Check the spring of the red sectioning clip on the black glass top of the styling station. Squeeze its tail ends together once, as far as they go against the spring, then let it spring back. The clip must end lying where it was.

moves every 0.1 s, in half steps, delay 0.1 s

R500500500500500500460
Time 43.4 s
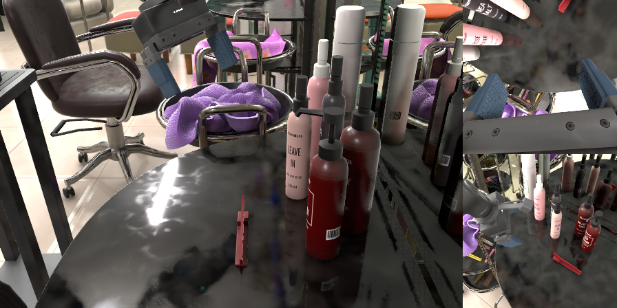C530 R486555400542587474424517437094

R503506490500506502460
R507516476498514504460
R512526461496522506500
R515532449494528508460
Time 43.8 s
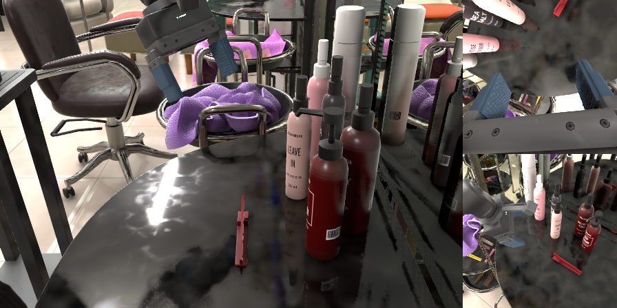C530 R488558395537588469419514444076

R515536443494532508460
R515538443492534508464
R515538443492534506500
R515538443492532506500
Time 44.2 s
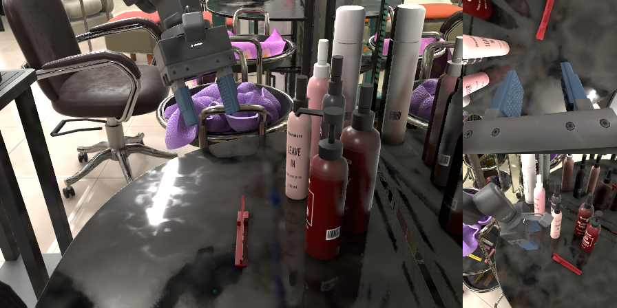C530 R491565384525588459408508462045

R513538443492532506500
R515538445492532506500
R515538445492532504500
R513538443492532504500
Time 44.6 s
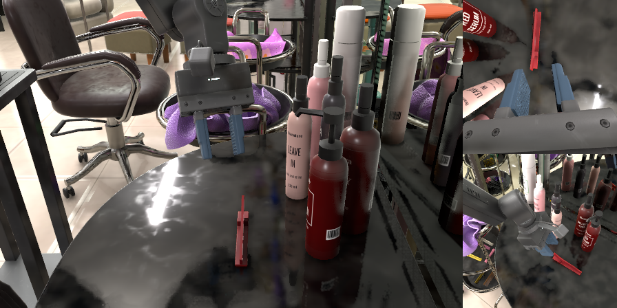C530 R494573372510586450401503484031

R511532451492528504500
R508524462494522502500
R505516478496514502500
R503506490
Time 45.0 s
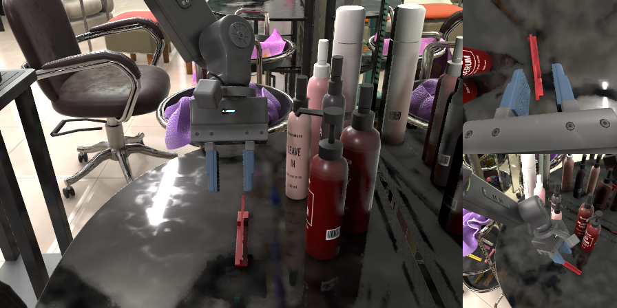C530 R496580362498583444400500504031

hold
hold
R500502502
R508510506
R513520511500500500484
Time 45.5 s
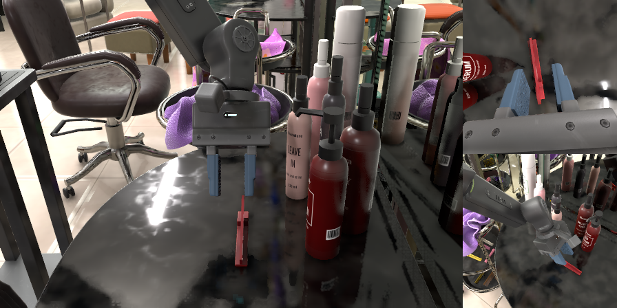C530 R496580362497583444400500504031

R513530513
R511536511
R506530506
R502520504
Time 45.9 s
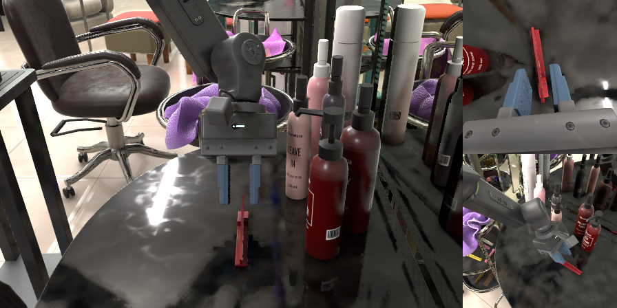C530 R499585364497583444400500505022

hold
hold
R500500500
R500500500500500500484
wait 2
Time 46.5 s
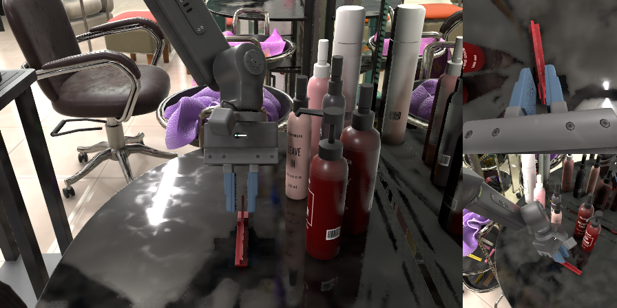C530 R499588365497583444400500504015

hold
hold
hold
R500500500494500500500
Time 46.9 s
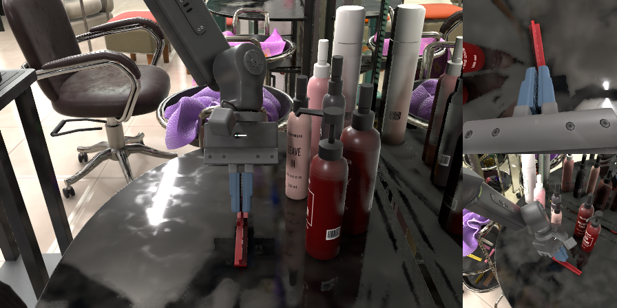C530 R499588365497583444400500504002

R502500502484500499500
R500502504476500501500
R500502504472500502500
R500502504470500502500
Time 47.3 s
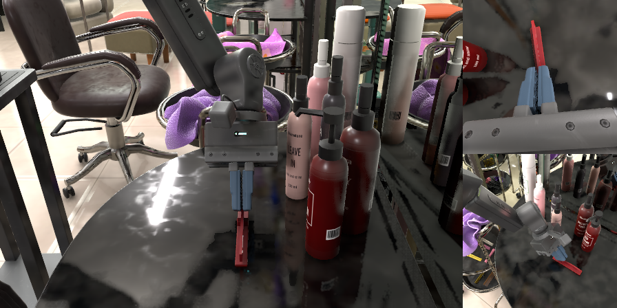C530 R499588365497575434400500504002

R500502504468500502500
R500502504468500500500
R500504502470500500500
R500504504470500502500
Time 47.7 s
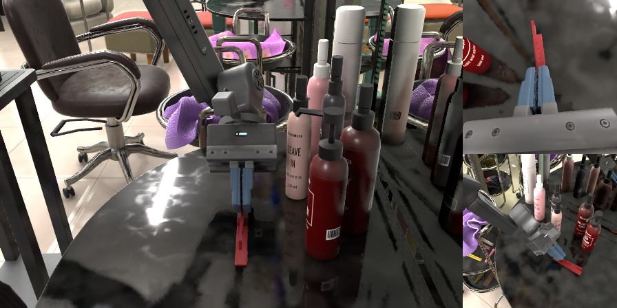C530 R499588366497558418400501504002

R500504504472500502500
R500504502480500501500
hold
hold
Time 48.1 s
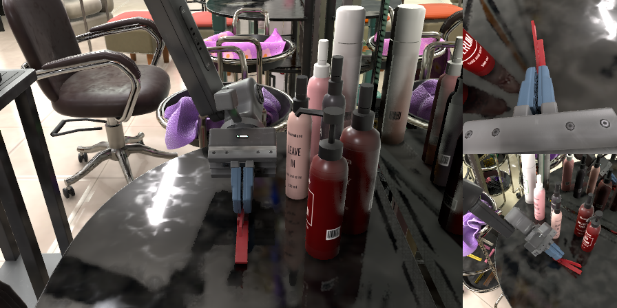C530 R499588367496542409400500504002

hold
R500506498508500500510
R500504496514500501515
R498504498512500501500
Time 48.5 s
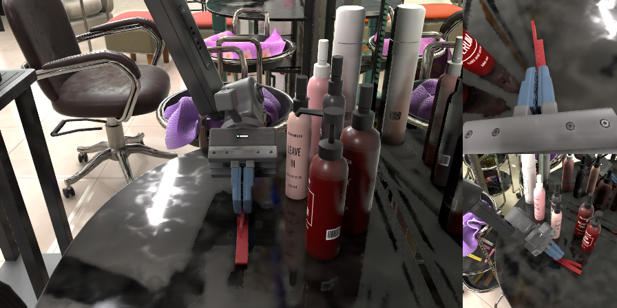C530 R500588367496547412400500504007

hold
hold
R502496500500500498540
R502482504502500498540
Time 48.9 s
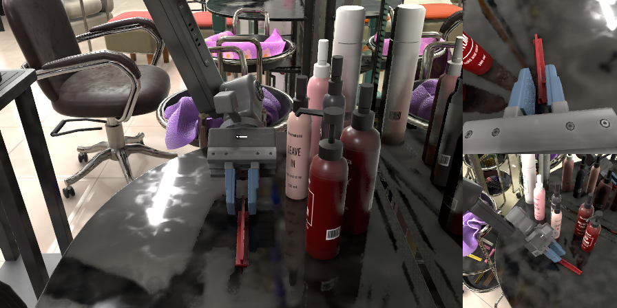C530 R499588367496549413400500504021

R499464512506500500540
R495446524508500500540
R486434535508500500540
R473430542510500501540
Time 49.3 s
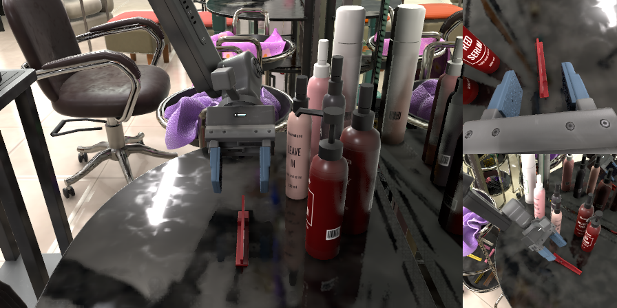C530 R499580370497552415400500504057

R463432546510502501532
R460448540508502498500
R464466530506500500500
R479482515504500500500
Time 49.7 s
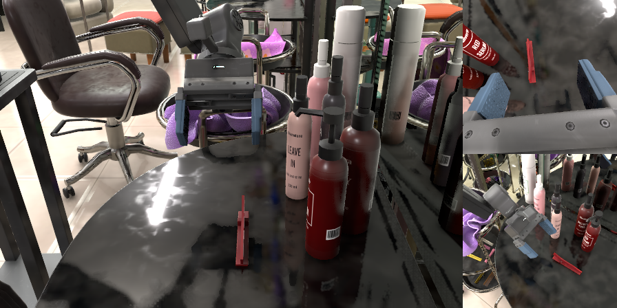C530 R491567379497558418400500504093

hold
hold
hold
hold
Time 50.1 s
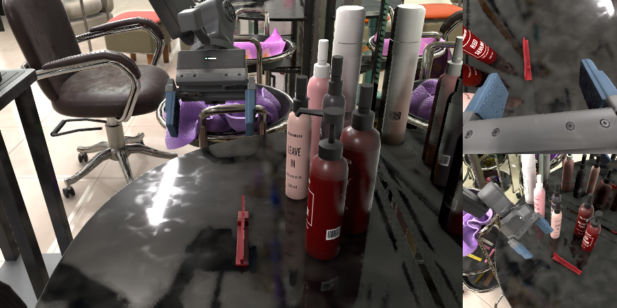C530 R489565380497559419400500504093

hold
hold
hold
hold
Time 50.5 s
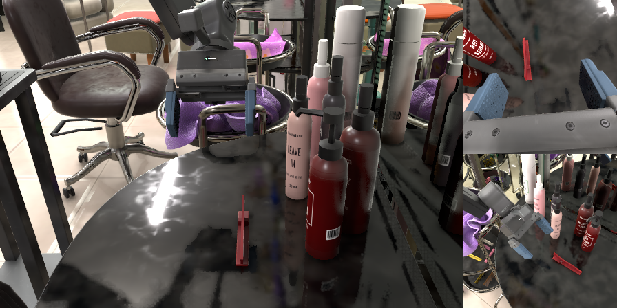C530 R490565380497559419400500504093

hold
hold
hold
hold
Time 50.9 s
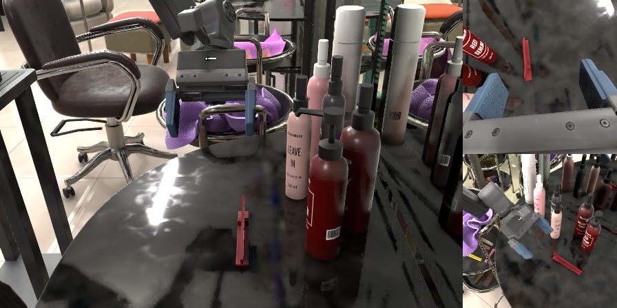C530 R490565380497559419400500504093

done
